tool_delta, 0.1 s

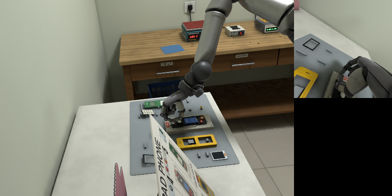R 38 552 778, -4 97 -26, -98 1 20, 1, tips 15 29 91, 16 47 92, 6 38 53, -8 36 47. Base. Camera 1418, -5 50 87, 100 9 0

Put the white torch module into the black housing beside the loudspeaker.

R476501503506505474499t501506497i500495497m500500500r500500500 B500500500
